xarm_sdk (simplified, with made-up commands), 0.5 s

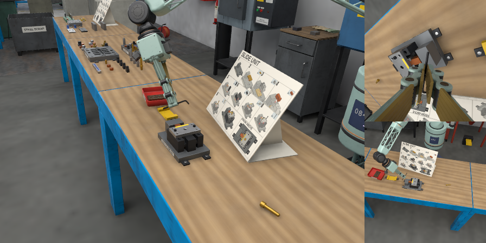R 903 -266 133, -11 55 -83, -60 -70 -39, 4. Camera 1316 643 580, -40 -79 -47, -90 44 1
arm.set_servo_cartesian([903.1, -265.8, 132.9, -155.0, 23.8, -29.6])
arm.set_gripper_position(19)

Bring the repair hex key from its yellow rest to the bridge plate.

arm.set_servo_cartesian([918.6, -169.7, 155.2, -119.8, 2.7, -3.9])
arm.set_gripper_position(0)
